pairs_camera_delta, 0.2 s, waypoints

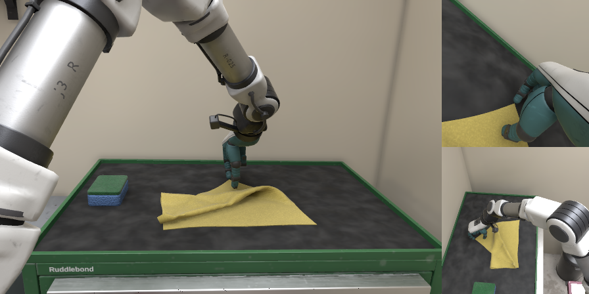R 26 74 858, -3 96 28, -20 -28 94, 25, tips 15 18 125, 15 75 125, 6 43 74, -10 40 66. Camera 324, 3 -96 -28

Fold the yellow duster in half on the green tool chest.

position x=+0 y=+2 z=-1 rotation rx=+0.1 ry=+0.4 rz=+0.2 grip=-8 thumb thumb_x=+0 thumb_y=+5 thumb_z=+0 index index_x=+0 index_y=-5 index_z=+0 middle middle_x=+0 middle_y=+0 middle_z=+0 ring ring_x=+0 ring_y=+0 ring_z=-1
